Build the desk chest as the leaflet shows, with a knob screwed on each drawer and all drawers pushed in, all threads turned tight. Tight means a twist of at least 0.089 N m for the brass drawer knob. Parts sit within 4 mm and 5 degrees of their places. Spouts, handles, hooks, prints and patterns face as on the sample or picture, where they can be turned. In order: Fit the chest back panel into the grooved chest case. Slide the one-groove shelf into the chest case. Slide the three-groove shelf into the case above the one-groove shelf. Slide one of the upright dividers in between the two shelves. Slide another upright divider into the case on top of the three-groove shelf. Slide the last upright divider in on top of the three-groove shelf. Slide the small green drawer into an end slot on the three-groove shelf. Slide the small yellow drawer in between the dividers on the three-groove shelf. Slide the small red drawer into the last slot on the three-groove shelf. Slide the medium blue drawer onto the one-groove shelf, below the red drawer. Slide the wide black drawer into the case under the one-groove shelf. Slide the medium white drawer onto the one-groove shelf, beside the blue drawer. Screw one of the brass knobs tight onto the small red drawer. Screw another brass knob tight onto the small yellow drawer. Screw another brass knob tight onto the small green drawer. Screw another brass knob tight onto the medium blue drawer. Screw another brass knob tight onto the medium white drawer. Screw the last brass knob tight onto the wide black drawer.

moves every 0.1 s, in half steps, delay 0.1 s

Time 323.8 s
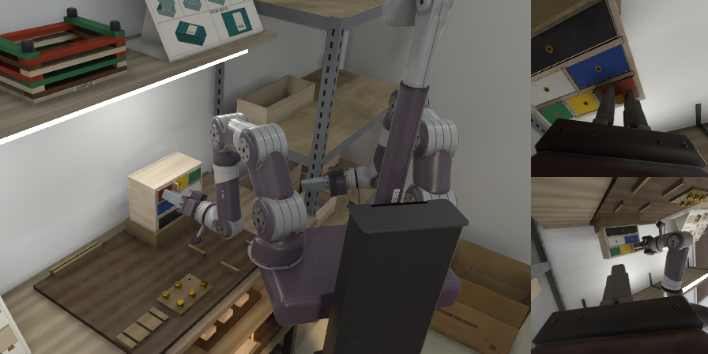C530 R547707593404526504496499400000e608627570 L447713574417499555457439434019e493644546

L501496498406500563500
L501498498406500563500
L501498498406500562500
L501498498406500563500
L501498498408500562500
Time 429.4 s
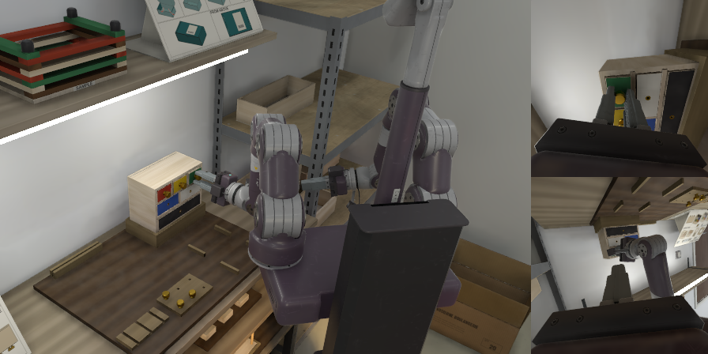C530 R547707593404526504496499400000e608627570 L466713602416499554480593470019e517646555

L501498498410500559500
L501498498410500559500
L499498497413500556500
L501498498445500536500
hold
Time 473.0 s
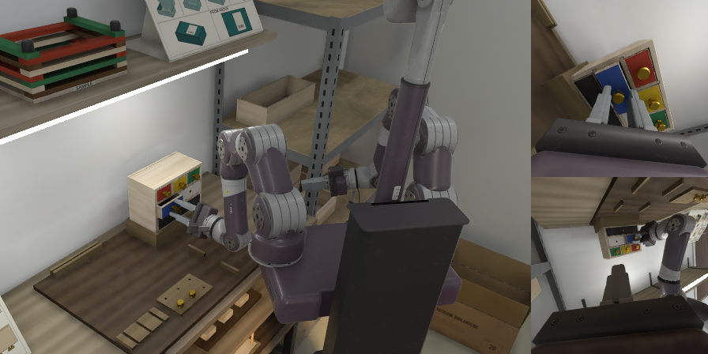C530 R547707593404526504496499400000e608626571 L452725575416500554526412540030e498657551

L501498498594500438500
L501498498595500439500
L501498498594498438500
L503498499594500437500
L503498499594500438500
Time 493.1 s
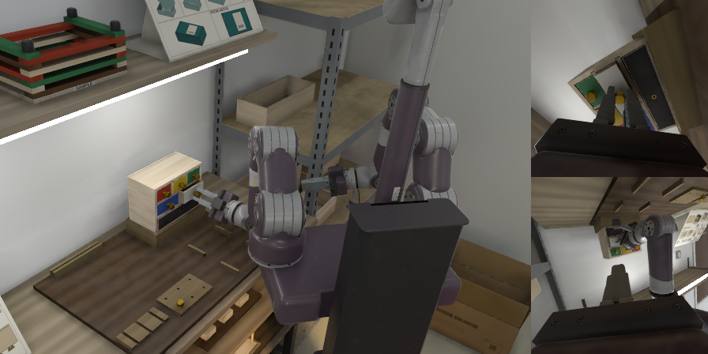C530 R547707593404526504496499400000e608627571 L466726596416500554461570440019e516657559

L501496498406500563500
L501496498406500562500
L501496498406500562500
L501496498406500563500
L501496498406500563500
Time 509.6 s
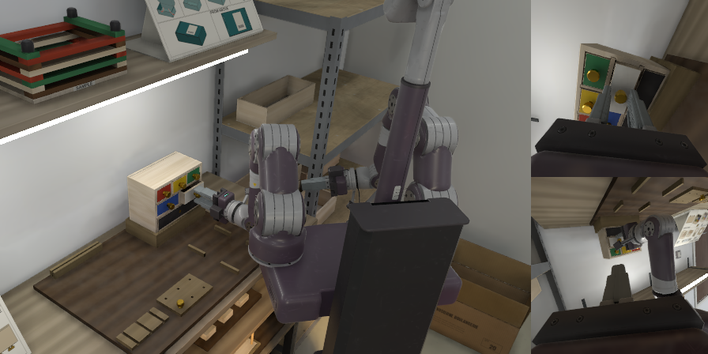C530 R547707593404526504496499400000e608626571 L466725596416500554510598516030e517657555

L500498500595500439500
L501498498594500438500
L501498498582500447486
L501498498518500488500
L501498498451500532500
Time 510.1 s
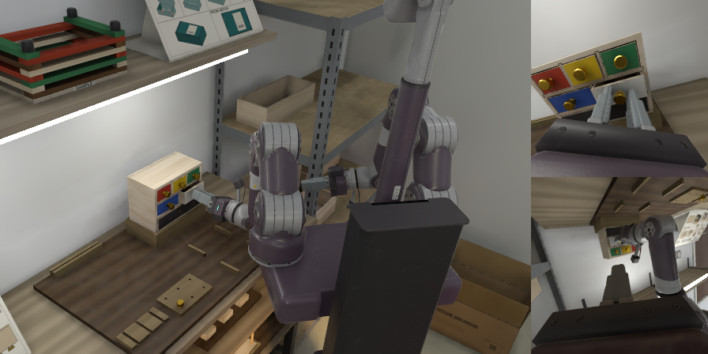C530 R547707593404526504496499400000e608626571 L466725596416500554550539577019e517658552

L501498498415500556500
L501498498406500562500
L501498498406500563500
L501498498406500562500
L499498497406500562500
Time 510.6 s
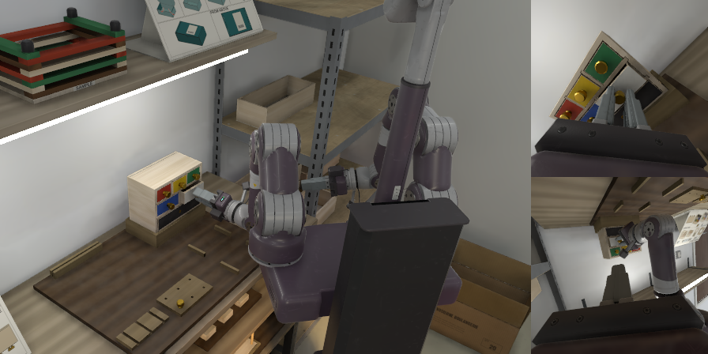C530 R547707593404526504496499400000e608626571 L466725596416499554520593532019e517657554

L499498497405500561500
L501498496406500562500
L501498498406500562500
L501498498406500562500
L501498498406500562500
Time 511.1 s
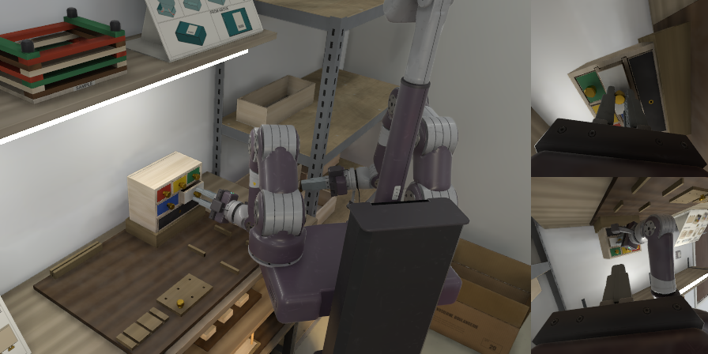C530 R547707593404526504496499400000e608626571 L466725596416499554468581451019e517657557

L501496498406500563500
L501498498406500563500
L501496498406500562500
L501496498406500562500
L501496498406500562500
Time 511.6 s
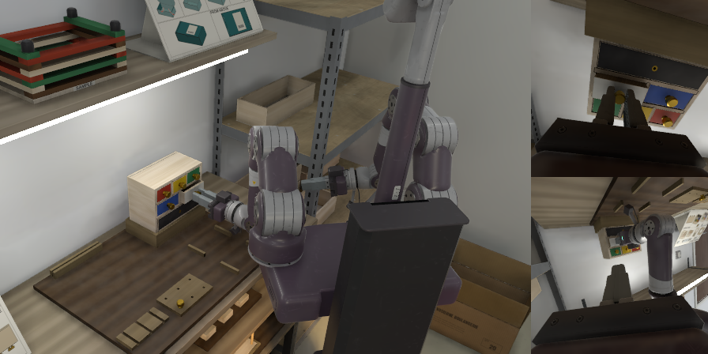C530 R547707593404526504496499400000e608626571 L466726596416500554446494416019e516657560

L501496498406500563500
L501498498406500563500
L501498498406500563500
L501498498408500562500
L501498498406500562500
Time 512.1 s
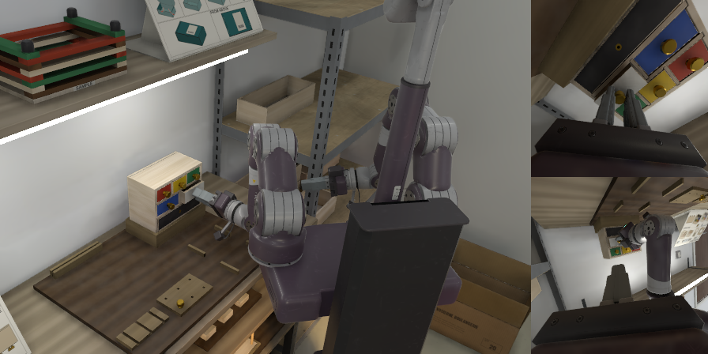C530 R547707593404526504496499400000e608626571 L466725596416500554475412460019e516656562

L501498498406500562500
L501498498406500562500
L501498498406500562500
L501498498404500563500
L501498498404500563500
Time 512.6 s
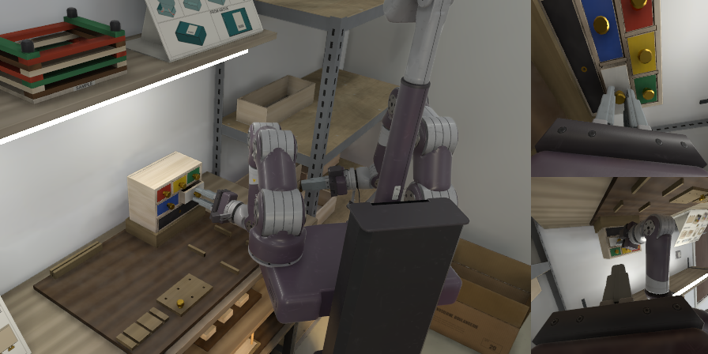C530 R547707593404526504496499400000e608626571 L466725596416500554527413541019e516656564

L501498498412502557500
L501498498445502536500
L501498498477500514500
hold
hold
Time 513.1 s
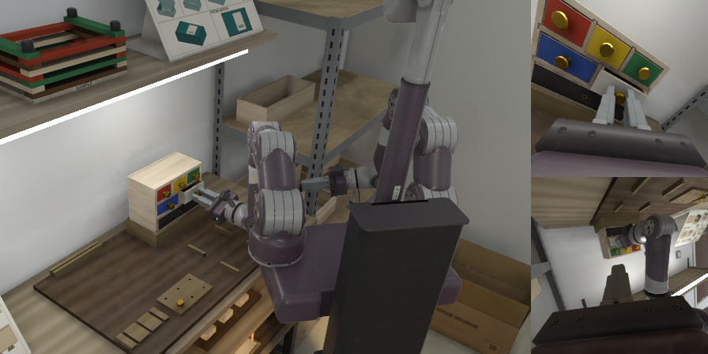C530 R547707593404526504496499400000e608626571 L466725596416500554551466579019e515656565

L501498498540500475511
L501498498578500451500
L501498498593500440500
L501498498594500438500
L501498498596500437500
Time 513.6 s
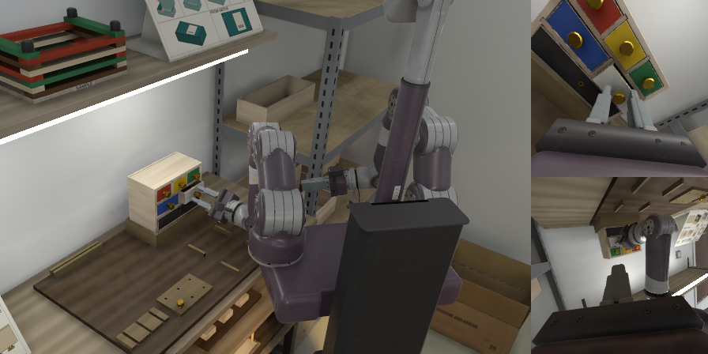C530 R547707593404526504496499400000e608626571 L466725596416499554536425555030e516657564

L499498497594500438500
L499498497594500438500
L501498498594500438500
L501498498595500439500
L501498498594500438500
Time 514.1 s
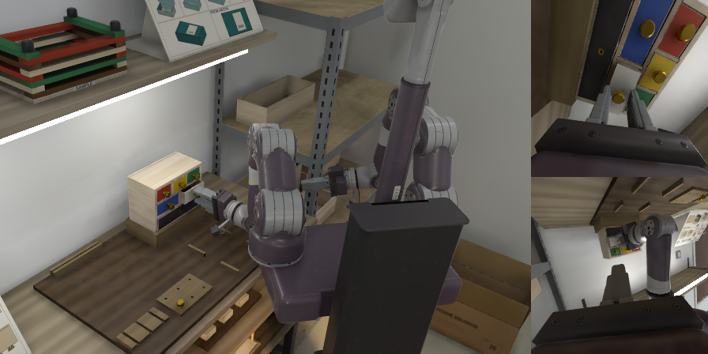C530 R547707593404526504496499400000e608626571 L466725596416499554485404475030e516657562

L501498498594500438500
L501498498594500437500
L501498498594500438500
L501498498594500438500
L501498498594500438500
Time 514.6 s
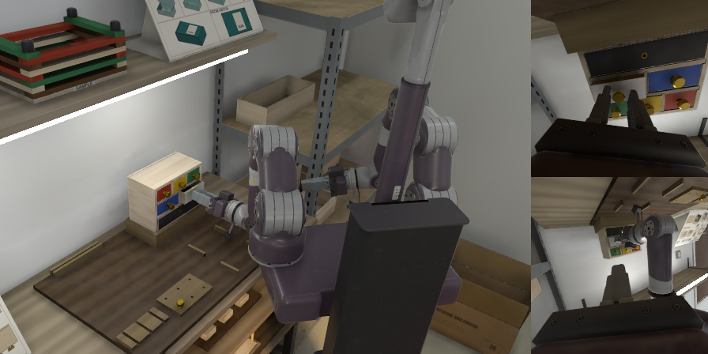C530 R547707593404526504496499400000e608626571 L466725596416500554448474419030e516657560

L501498498595500439500
L501498498595500439500
L501500498594500438500
L499498497594500438500
L499498497594500438500
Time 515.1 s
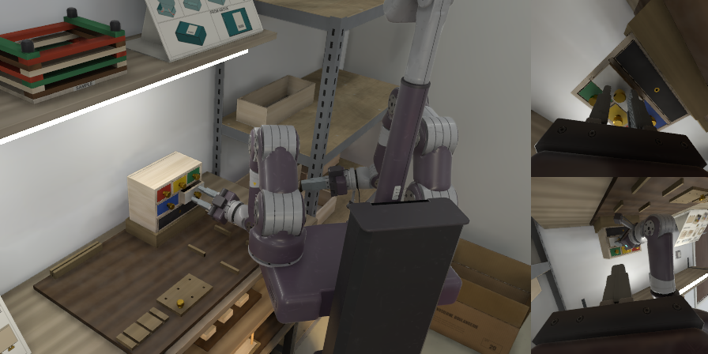C530 R547707593404526504496499400000e608626571 L466725596416499554460568439030e517657557

L501498498594500438500
L501498498594500438500
L501498498595500439500
L501498498595500441500
L501498498594500438500
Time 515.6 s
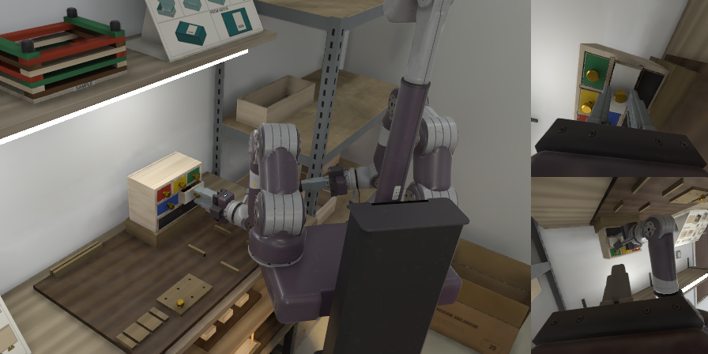C530 R547707593404526504496499400000e608626571 L466725596416500554510598517030e517657554

L501498498594500438500
L501498498594500438500
L501498498582500447486
L501498498520500489500
L501498498451500532500
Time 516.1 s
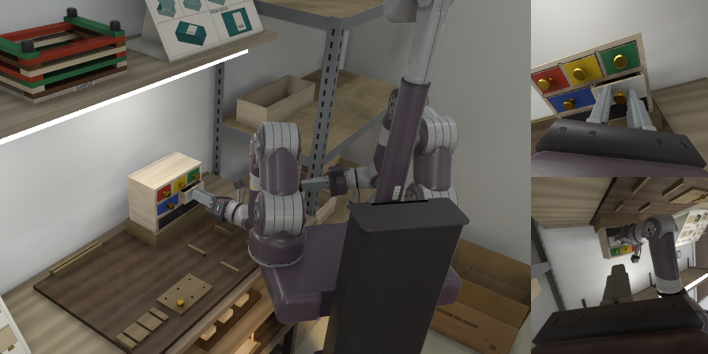C530 R547707593404526504496499400000e608626571 L466725596416500554550539578019e518658550

L501498498413500556500
L501498498406500562500
L501498498406500563500
L501498498404500563500
L501498498406500562500
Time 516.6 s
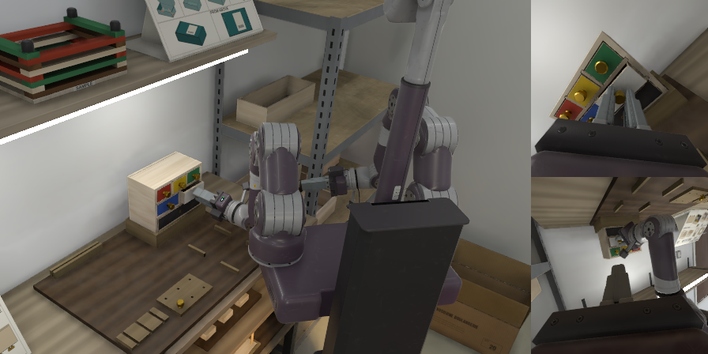C530 R547707593404526504496499400000e608626571 L466725596416499554520592533019e517658553

L499498497406500562500
L499498497406500562500
L501498498406500562500
L501498498406498562500
L501498498406498562500
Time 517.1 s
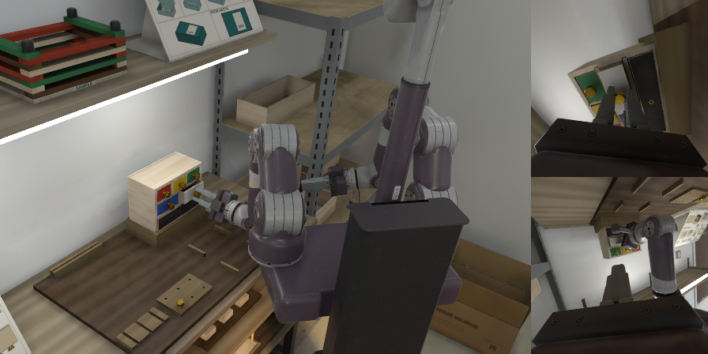C530 R547707593404526504496499400000e608626571 L466725596416499554468581452019e517657556

L501498498406500562500
L501496496405500561500
L500496496405500561500
L501496498406500562500
L501498498407500564500
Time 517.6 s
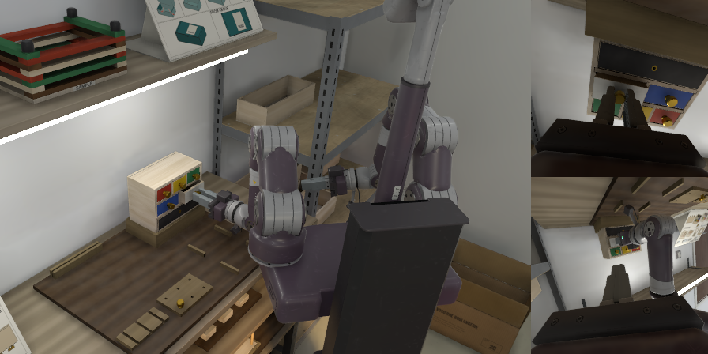C530 R547707593404526504496499400000e608626571 L466725596416500554446494416019e516656559

L501498498408500562500
L501496498406500562500
L501496498406500562500
L501498498406500562500
L501498498408500562500
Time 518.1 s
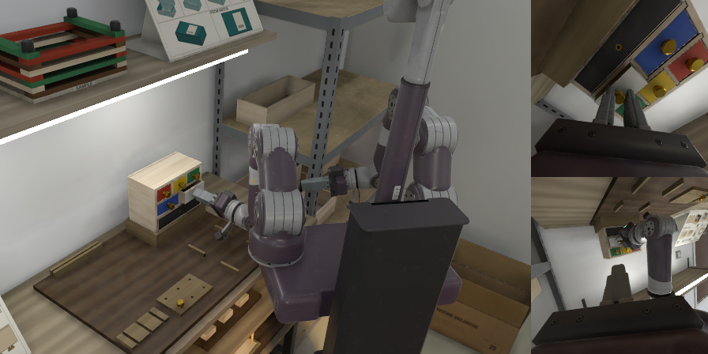C530 R547707593404526504496499400000e608626571 L466725596416500554474412460019e516656561

L501498498406500562500
L501498498406500562500
L501498498406500562500
L501498498406502562500
L501498498406502562500
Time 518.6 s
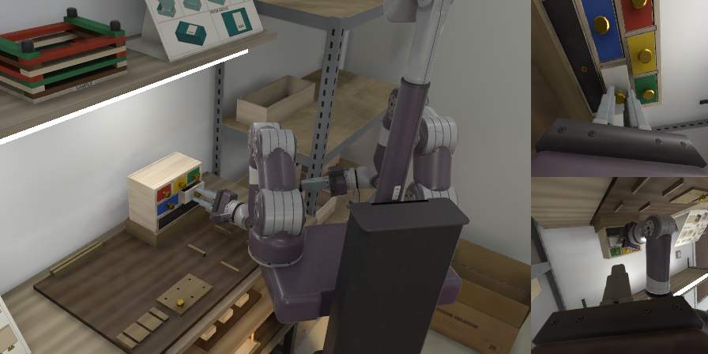C530 R547707593404526504496499400000e608626571 L466725596416500554527413541019e516656563

L501498498412500557500
L501498498442500537500
L501498498476500516500
Le495500517
hold
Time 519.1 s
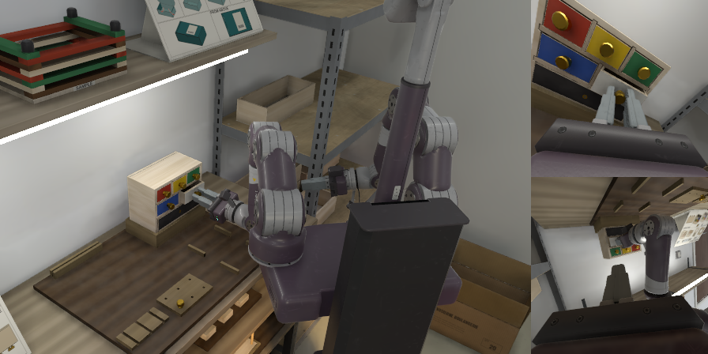C530 R547707593404526504496499400000e608626571 L466725596416500554551466579019e516656565

hold
hold
L501498498538500474511
L501498498576500451500
L501498498595500439500
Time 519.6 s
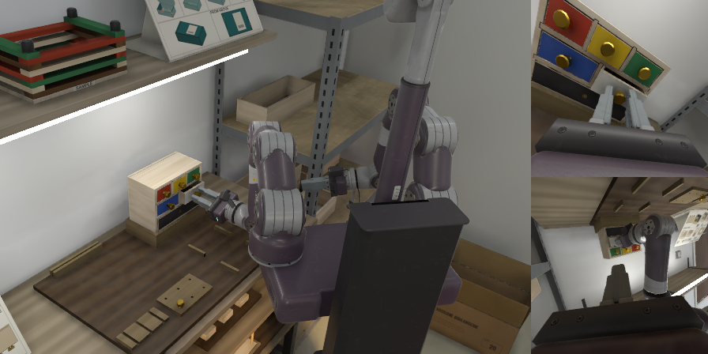C530 R547707593404526504496499400000e608626571 L466725596416500554549456576030e516656566

L501496498595500439500
L501498498594500438500
L501498498594500438500
L499498497595500439500
L499498497595500439500
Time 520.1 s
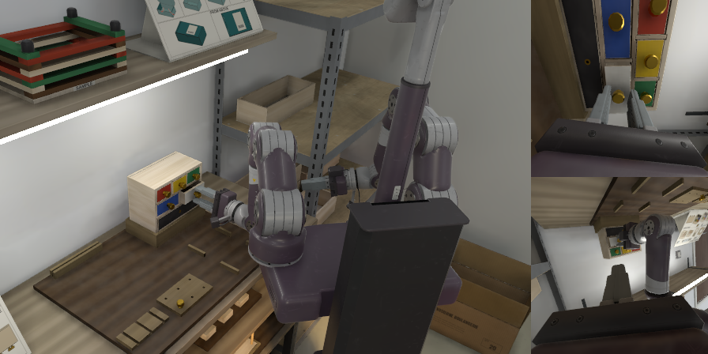C530 R547707593404526504496499400000e608626571 L466725596416499554506401509030e516656564

L501498498594500437500
L501498498594500437500
L501498498594500438500
L501498498594500438500
L501498498594500438500
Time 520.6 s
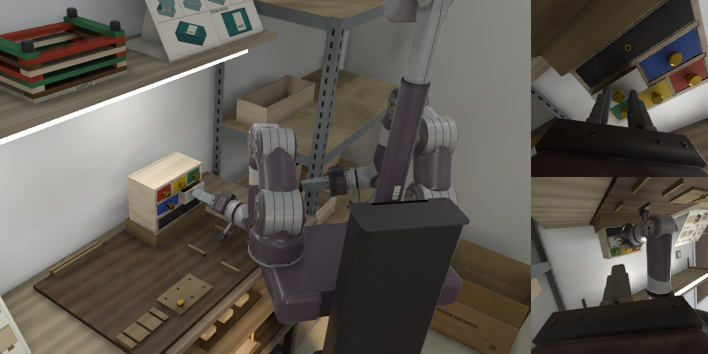C530 R547707593404526504496499400000e608626571 L466725596416499554458438434030e516657562

L501498498595500439500
L501498498595500439500
L501498498594500438500
L501498498594500437500
L501500498594500438500
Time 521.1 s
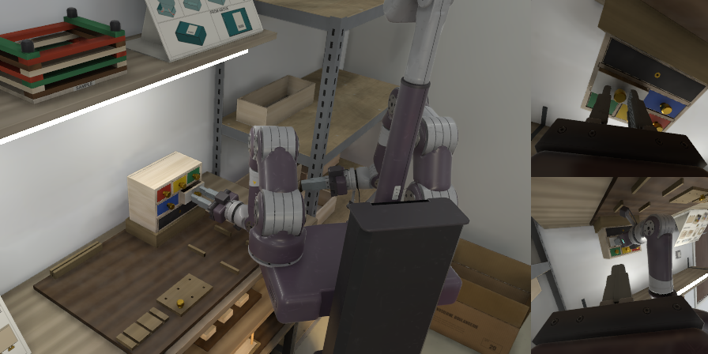C530 R547707593404526504496499400000e608626571 L466725596416499554449534421030e516657559

L500498500595500439500
L501498498595500439500
L499498497594500438500
L501498498594500438500
L501498498595500439500
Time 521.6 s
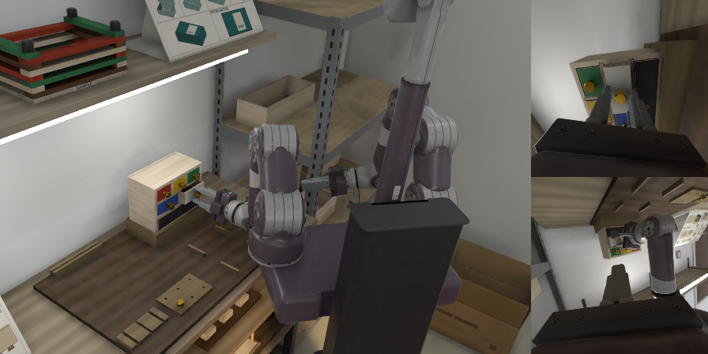C530 R547707593404526504496499400000e608626571 L466725596416499554488598483030e517657556

L501498498594500438500
L501498498594500438500
L501498498595500439500
L501498498595500439500
L499498497582500447486
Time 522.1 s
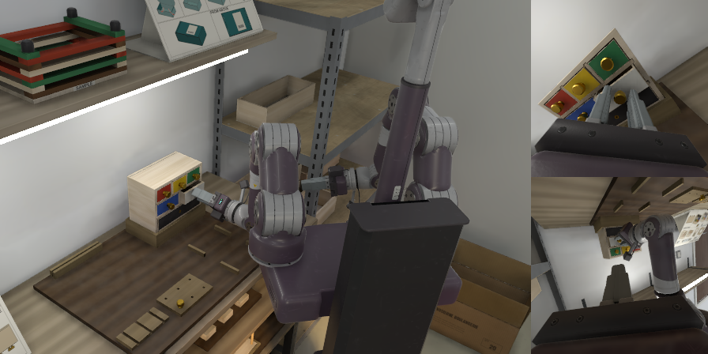C530 R547707593404526504496499400000e608626571 L466725596416499554538570560030e517658553

L499498497518500488500
L501498498451500532500
L501498498413500556500
L501498498406500562500
L501500498406500562500
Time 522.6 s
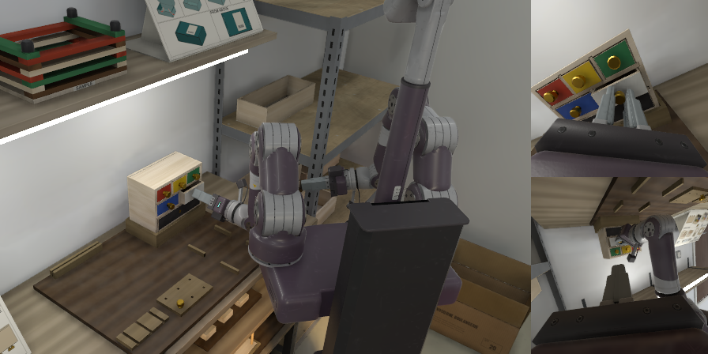C530 R547707593404526504496499400000e608626571 L466725596416500554539570560019e517657553

L501498498406500562500
L501498498405500561500
L501498498406500562500
L501498496406500562500
L500498496406500562500
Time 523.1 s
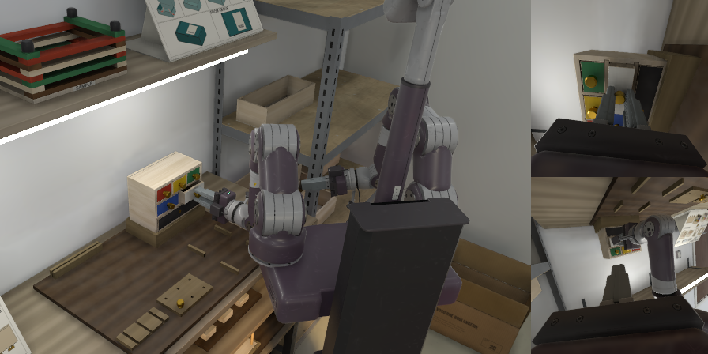C530 R547707593404526504496499400000e608626571 L466725596416500554488598483019e517657556

L499498497405500561500
L499498497406500562500
L501496498406500562500
L501496498406500563500
L501496498406500562500
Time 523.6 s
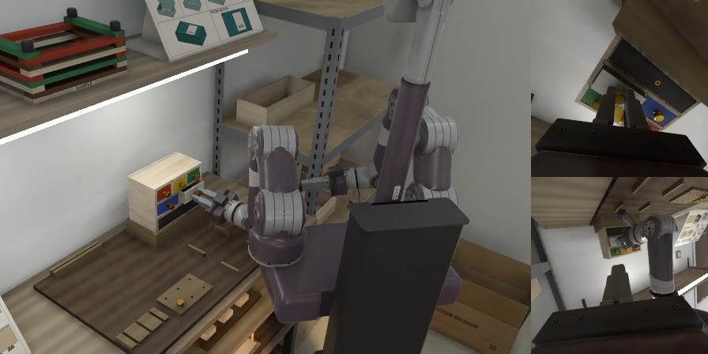C530 R547707593404526504496499400000e608626571 L466725596416500554449534421019e516657559

L501496498406500562500
L501496498408500562500
L501498498407500564500
L501498498406500563500
L501500498404500563500
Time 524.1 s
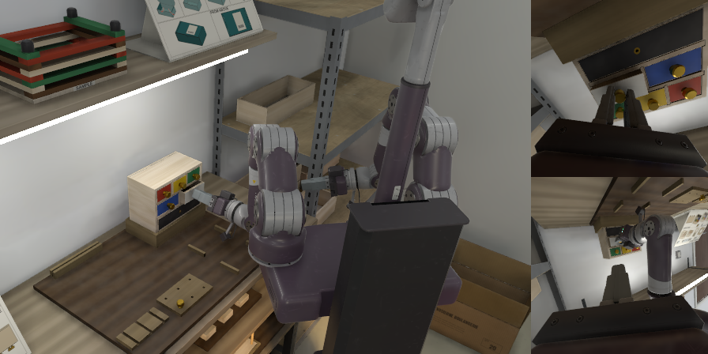C530 R547707593404526504496499400000e608626571 L466725596416499554457439433020e516656561

L501498498404500563500
L500498496410500559500
L500498496444500538500
L501498498478500517500
Le499500514
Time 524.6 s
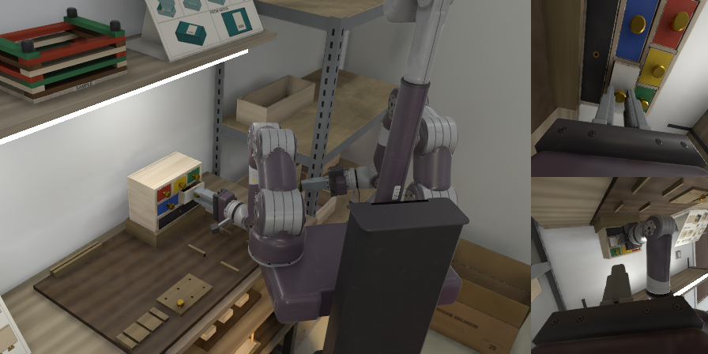C530 R547707593404526504496499400000e608626571 L466725596416500554499400498020e516656563

Le499498514
hold
hold
L496496500
L490498504
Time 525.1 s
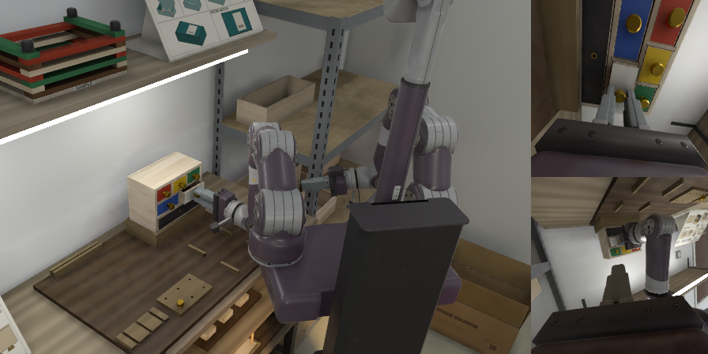C530 R547707593404526504496499400000e608626571 L466726596416499554501400499019e516657564

L484498507
L484496507
L486496507
L487496506
hold
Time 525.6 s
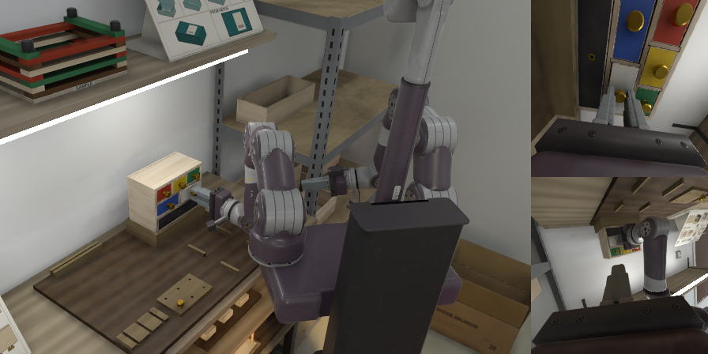C530 R548707593404526504496499400000e608626571 L463725598416499554501400500019e513657564

L498496499500498500517
hold
hold
hold
L501500498
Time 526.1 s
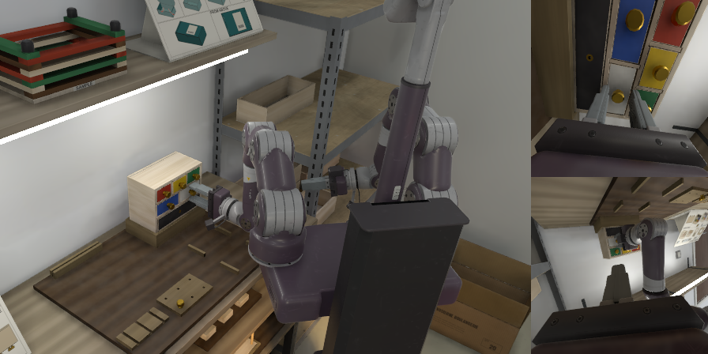C530 R547707593404526504496499400000e608626571 L462725599416499554500400499036e512656564

hold
hold
hold
L501498496536500476500
L503498497573500452500
L503498497592500442500
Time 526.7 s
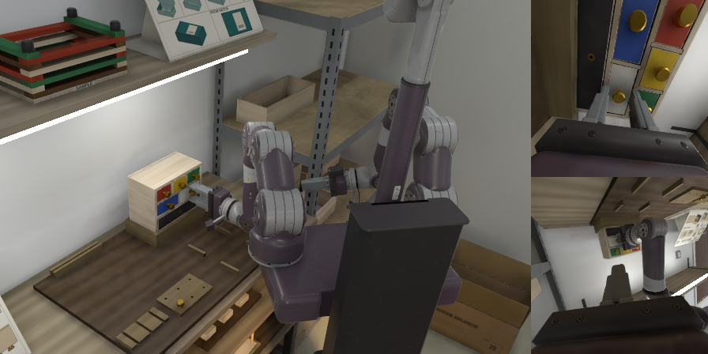C530 R547707593404526504496499400000e608626571 L462725599416500554495401491036e512656564

L503498497593500440500
L504498495593500440500
L504498495593500440500
L504498495593500440500
L503496497593500440500
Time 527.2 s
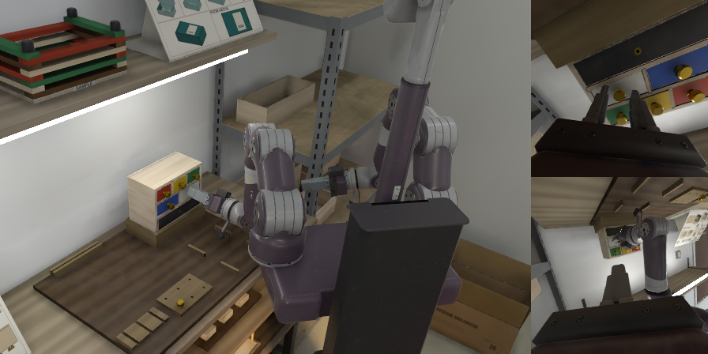C530 R547707593404526504496499400000e608626571 L463725598416499554453454425036e513657562

L503498497594500438500
L504500495593500440500
L504498495594500438500
L503498497593500440500
L503498497593500440500
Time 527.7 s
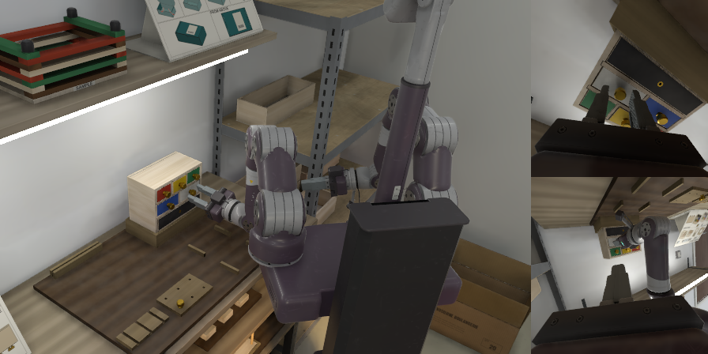C530 R547707593404526504496499400000e608626571 L464725598416500554453550427036e514657560

L503498497593500440500
L504498495593500440500
L504498495592500442500
L503498497593500440500
L506498496588500443500
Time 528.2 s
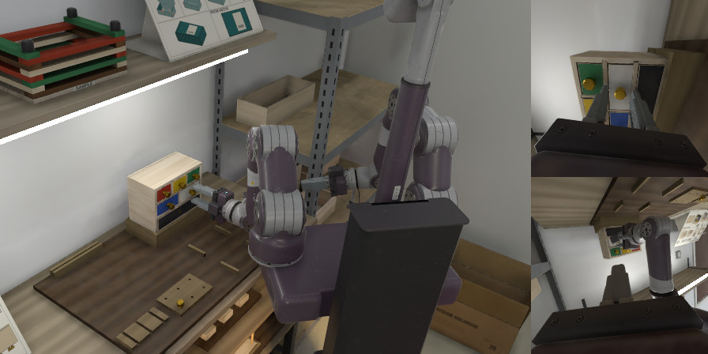C530 R547707593404526504496499400000e608626571 L465725597416499554496600495036e515657557

L515498489555500464500
L520500476519500484500
L502508447495502485500
L480514421486502477500
L469518406484500470500
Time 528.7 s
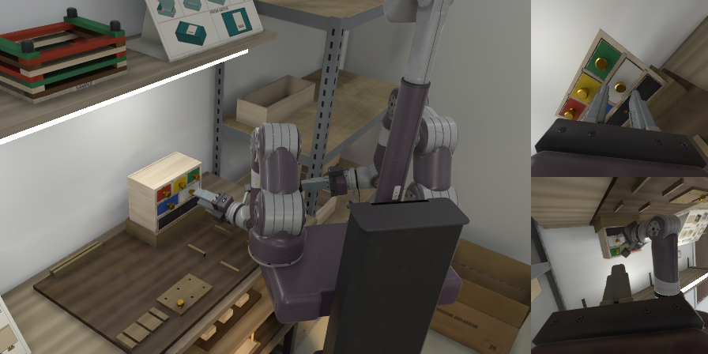C530 R548707593403526504496499400000e608626571 L467726592416504555526590534036e517655554

L472522403483498467500
L478522405481494467500
L483520407481492467500
L488518411483490467500
L493518415485488468500
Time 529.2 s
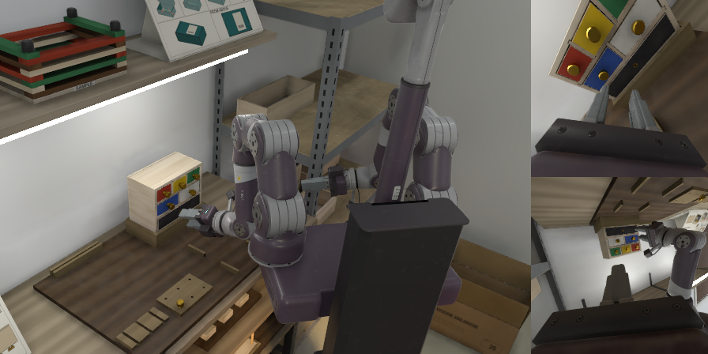C530 R547707593403526504496499400000e608627571 L461731568421536550551583521036e505642544

L496518419486488466500
L500516420486486466500
L501514423487484467500
L501514427489482468500
L504514431489482468500
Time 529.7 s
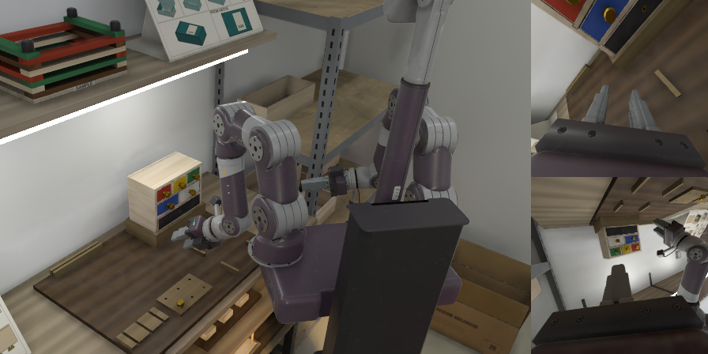C530 R547707593403526504496499400000e608627571 L459736548431563535572567519036e495631533

L505512433489482468500
L508510432489484468500
L510510433490484466500
L511508435492484467500
L510508437492484467500
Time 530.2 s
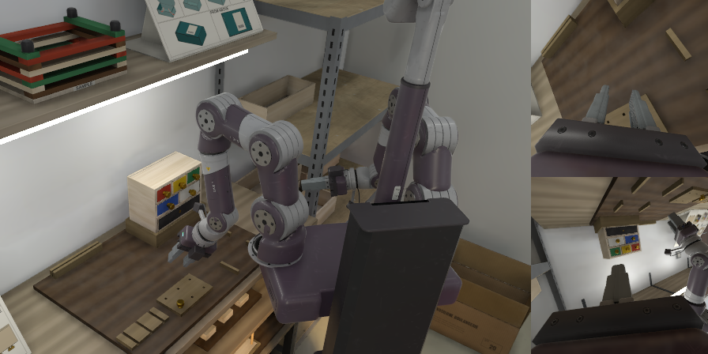C530 R547707593404526504496499400000e608627571 L461740530449584520585546526036e487622521

L512508438493484465500
L514506439494484467500
L514504439492484467500
L514504439489484468500
L513502441489486468500
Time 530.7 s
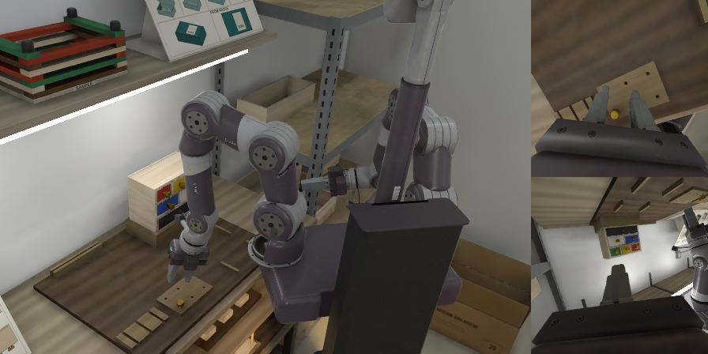C530 R547707593404526504496499400000e608627571 L464742514475596509591520536036e481617508

L515502448490486470500
L511500461492490477500
L508500475496494483500
L503498488
L501498496499498497500
